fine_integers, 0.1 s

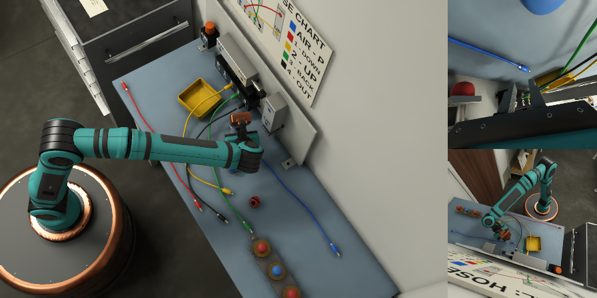R 708 -379 60, 43 60 -68, -82 58 0, 26. Camera 160 -844 1600, 28 27 -92, 72 -69 2
70817,-37878,5962,-10877,20967,4730,2578

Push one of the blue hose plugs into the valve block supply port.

70564,-39196,6086,-13132,19737,5906,2578
